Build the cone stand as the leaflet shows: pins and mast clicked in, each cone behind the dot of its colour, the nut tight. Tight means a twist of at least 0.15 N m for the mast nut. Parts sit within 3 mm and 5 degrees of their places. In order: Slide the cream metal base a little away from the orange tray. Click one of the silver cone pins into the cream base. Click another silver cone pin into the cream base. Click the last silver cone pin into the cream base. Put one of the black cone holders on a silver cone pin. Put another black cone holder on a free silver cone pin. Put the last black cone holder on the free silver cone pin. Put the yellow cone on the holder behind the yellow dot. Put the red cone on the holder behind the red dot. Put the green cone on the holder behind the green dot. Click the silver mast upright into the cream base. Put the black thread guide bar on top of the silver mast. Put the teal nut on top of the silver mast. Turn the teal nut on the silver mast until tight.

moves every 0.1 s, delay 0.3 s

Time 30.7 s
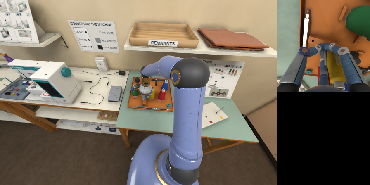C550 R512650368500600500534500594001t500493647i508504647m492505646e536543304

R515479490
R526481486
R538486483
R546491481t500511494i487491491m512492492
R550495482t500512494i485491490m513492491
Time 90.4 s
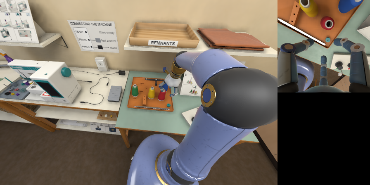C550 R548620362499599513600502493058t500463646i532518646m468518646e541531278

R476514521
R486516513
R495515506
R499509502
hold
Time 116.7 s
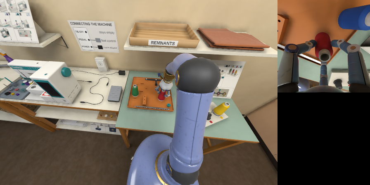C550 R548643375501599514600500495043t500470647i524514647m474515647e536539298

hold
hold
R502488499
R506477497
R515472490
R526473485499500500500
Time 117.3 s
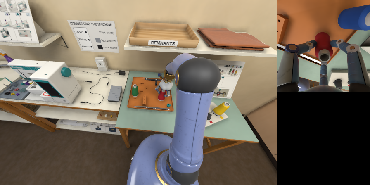C550 R548643375501599514600500495039t500472646i523513646m476514646e536539298

R535476480
R541479477499500500500
R543482475
R544484474498500500500m517488492
R545485474
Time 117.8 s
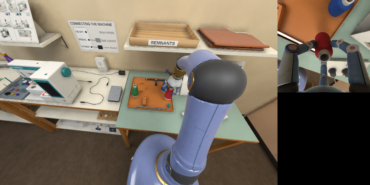C550 R561629368501599514600500495039t500472646i523513646m476514646e541534289

R545485474
R545486474
R545487474
R544487475498500500500
R545487474
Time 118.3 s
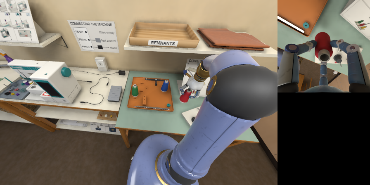C550 R585621354501599513600500495039t500472646i523513646m476513646e546532280

R545490475
R544493475
R540497477
R534501480
R526503486
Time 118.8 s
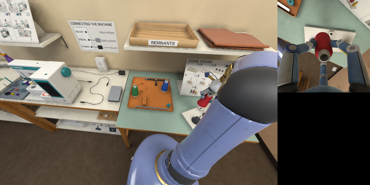C550 R609615340500599511600500495039t500472646i523513646m476513646e551532279

R517503491
R508501495
R502500498499500500500
hold
hold
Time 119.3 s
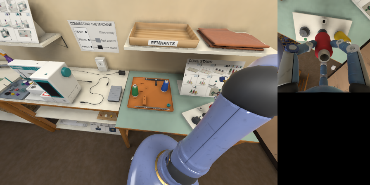C550 R623616332500599511600500495039t500472646i523513646m476513646e557533282

R500511499501500499500
R500522499
R500528500
R500528500501500500500
R500525499
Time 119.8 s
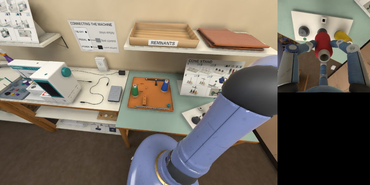C550 R623619332501599511600500495039t500472646i523513646m476513646e557534283

R500521499
R499518500
R499516500
R500513500
R500509499
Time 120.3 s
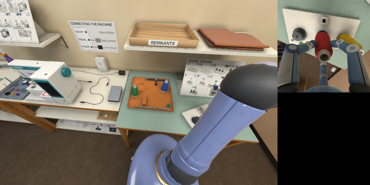C550 R623632332501599511600500495039t500472646i523513646m476513646e560536287

R500504499
hold
hold
R500500500t500511496i487492494m514492494
R500500500500501500500t500504499i495497499m505497499
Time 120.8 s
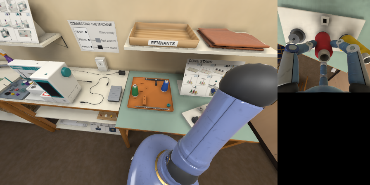C550 R623638332501599511600500495039t500472646i523513646m476513646e561537289

Rt500499500i501500500m499500500
Rt500499500i501501500m499500500
Rt500498500i501501500m498501500
R500498500500501500500t500498500i502501500
R500486499500500500500t500494500i506503500m495503500
R499473498500499500500i507504500m495503500
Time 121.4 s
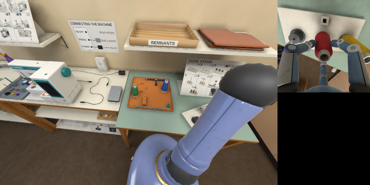C550 R623638332501599511600500495043t500470646i525514646m474514647e561537289

R494466498m495503500
R486466501
R474472507m499501500
R464480513
R455488517
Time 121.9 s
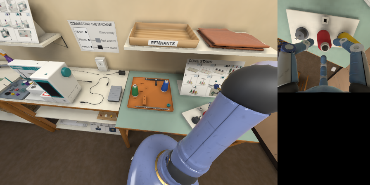C550 R621626331501599512600499495057t500464646i531518646m469517647e558534284

R450493519500500500500
R448496520
R447498521
R447500521
R448500521
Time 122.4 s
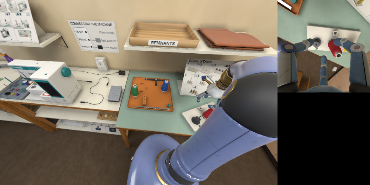C550 R599618339502599512600499495058t500464646i532518646m468518647e550530273

R449501521
R448501522501500501500
R448501521
R447501521
R448501521
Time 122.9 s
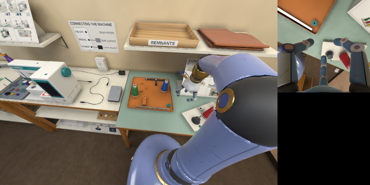C550 R571618350502599512600499494058t500464646i532518646m468518647e545530270

R448500522501501500500
R448501521
R448501521
R448502522
R448502522
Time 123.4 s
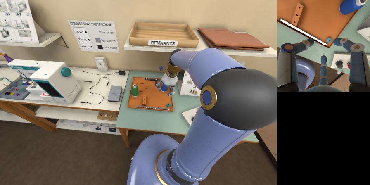C550 R543619361502599513600499494058t500464646i532518646m468518647e541531276

R448502522501500501500e479509522
R449503522502500501500
R449506522
R451508523
R460512521
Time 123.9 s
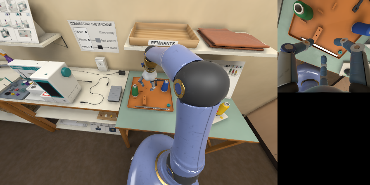C550 R515620373502599513600499493058t500464646i532518646m468518647e532535287

R470516518
R483517512
R493515507
R499509502500500500500
R501503500
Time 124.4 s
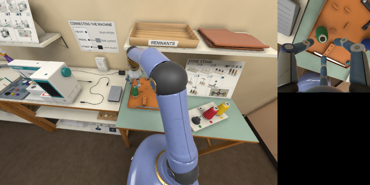C550 R493626383502599514600499493058t500464646i532518646m468518647e521543300

R501500500
hold
R501501500
R501510500
R501520501
R501525502
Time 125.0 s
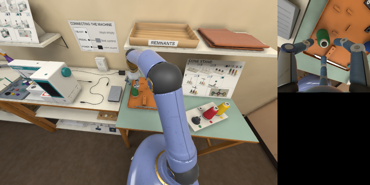C550 R492629384502599514600499493058t500464646i532518646m468518647e519545303

R501525503
R501520502
R500514502
R500507501
hold
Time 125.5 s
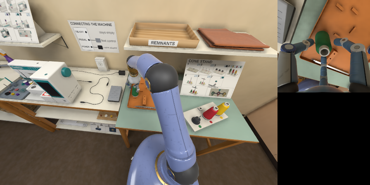C550 R493640385502599513600499493058t500464646i532518646m468518647e518548306

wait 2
Rt500502500i498499500m503499500
Rt500504500i496498500m505498500
Rt500504500
R500500500t500504500i496498500m504497500
Rt500504500i496498500m504497500
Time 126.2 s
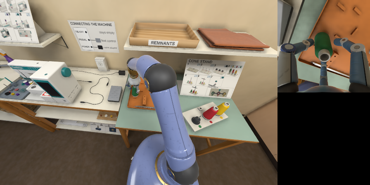C550 R493643386502599514600499493057t500464646i532518646m469518647e517549307

Rt500504500i496498500m504497500
Rt500504500i496498500m505497500
Rt500499500i496498500m500500499
Ri496498500m500500499
Rt500506498i494496498m508495497
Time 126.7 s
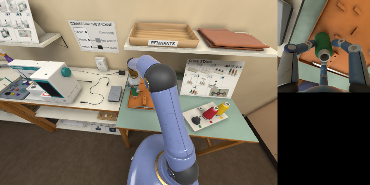C550 R493643386502599514600499493044t500470646i526515646m475515647e517549307

Rt500513496i487492494m516491494
Rt500517494i481489490m522488490
Rm520488491
R500498500
R502489498i482490491
R506479495501500500500
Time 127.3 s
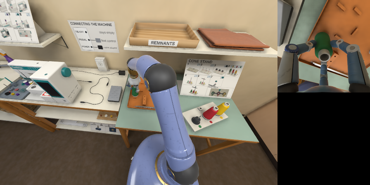C550 R493643386502599514600499493039t500471646i523513646m477514646e517549307

R515475489
R525476482
R535479477
R542483474
R546486473499500500500
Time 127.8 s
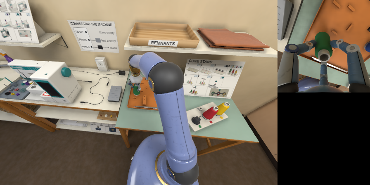C550 R497635382502599515600499493039t500471646i523513646m477514646e520545303

R547487473498500500500
R547488473
R547489473
R548489473
R548489474498500500500
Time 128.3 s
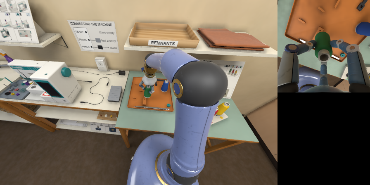C550 R520627369501599514600500493039t500471646i523513646m477514646e532535288

R547490474i482491492
R547490474498501499500
R547490473
R548490473498500499500
R547490474
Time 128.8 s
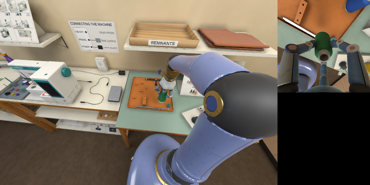C550 R545622355501599513600500493039t500471646i523513646m477514646e541530272

R548490474
R547491474499500500500
R548492473
R548494474
R546495475
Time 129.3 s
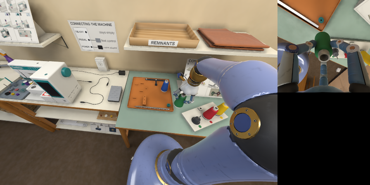C550 R570616341501599512600500493039t500471646i523513646m476513646e545529261

R542498477498500499500
R536502480
R526504486499500500500m520490490
R518503490
R509501495
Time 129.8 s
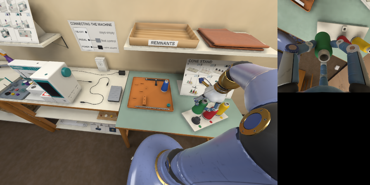C550 R594614328501599510600500493039t500471646i523513646m476513646e547529258

hold
hold
R500500500
R500502500
R500511500
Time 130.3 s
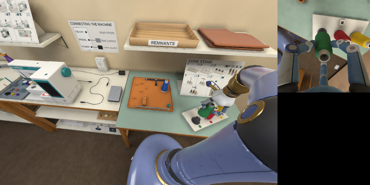C550 R601616324501600510600500493039t500471646i523513646m477514646e548529261

R500521500
R500527499
R500528499
R500525500
R500521500
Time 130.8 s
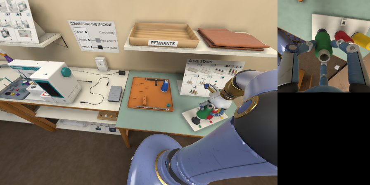C550 R601622324501600510600500493039t500471646i523513646m477514646e548529263

R500518499
R500517499
R500513500
R500509500
hold
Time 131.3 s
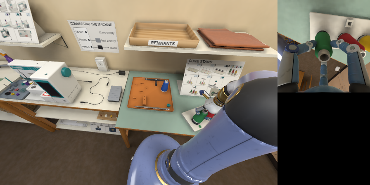C550 R601634324501600510600500493039t500471646i523513646m477514646e549530270

hold
hold
R500500500t500508498i491495497m511495496
R500500500500501500500t500499500i499500500m501500500
Ri501500500m499500500
Rt500498500i501501500m499501500
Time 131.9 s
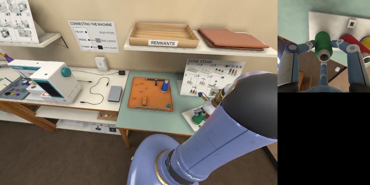C550 R601638324501600510600500493039t500471646i523513646m477514646e550530273

Rt500498500i501501500m498501500
R500498500500501500500t500498500i502501500
R500487499500500500500t500494500i506504500m494504500
R499474498500498500500t500496500m494503500
R495467498500497500500t500497500i505503500
R491468501499496499500t500499500
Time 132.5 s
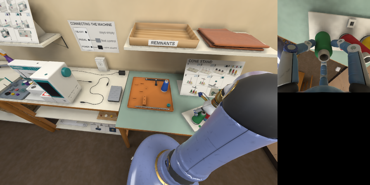C550 R601637324501600510600500492045t500468647i526515647m474515647e550530272

R482477505498494499500
R473487510498493500500
R463498515498492500500
R457506519498491500500
R453512521497491500500
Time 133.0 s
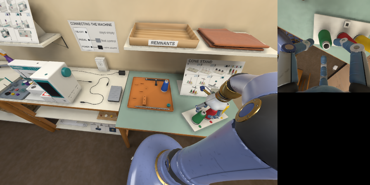C550 R596623324502600509600498499057t500464647i531518647m468518647e548529261

R453515522498491501500
R453517522499491501500
R454518522499492501500
R454519522498492501500
R454520522499491501500
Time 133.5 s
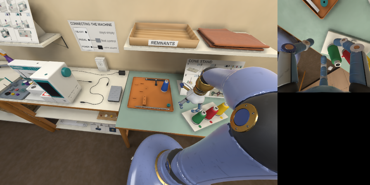C550 R574626334502600505599498514057t500464647i532518647m468518647e546529262

R456522521499491501500
R458523520499491501500
R464526518499492501500
R473526513499493501500
R486523507500495501500e489508520
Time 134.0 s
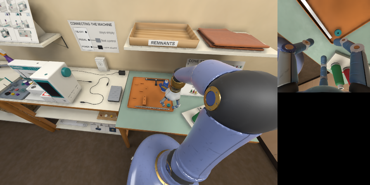C550 R549637345501600502595499530057t500464647i532518647m468518647e541531276

R494517503e492505512
R499509501e497503506
Re501501502
hold
R500500500
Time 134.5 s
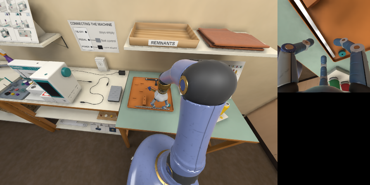C550 R537649351500600500592500540057t500464647i532518647m468518647e536535288

Rt500503500i498499500m503499500
R501504501t500508500i493496500m507496500
R501508502t500512500i490494500m510494500
R501510502t500502499i497498499m503498499
R500511501t500510497i487492495m513492495
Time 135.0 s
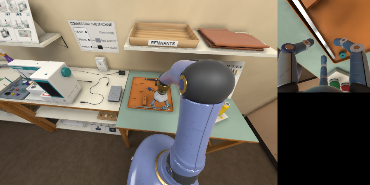C550 R537650351500600500592500540055t500465647i531518647m469518647e536535289

R500511500t500503500i497498500m503498500
R500509499t500506499i493496498m507496498
R500507499t500512495i486492493m515492493
R500505500t500501500i499500500m501500500
R500503500t500505499i493496498m507496498
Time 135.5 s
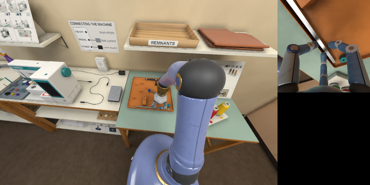C550 R537656352500600500592500540029t500477645i519511645m481511645e535536293

Rt500492504i509505505m490505505
Ri507504504
Rt500493503
Rt500493503m496503502
R500501502500499500500m496503502
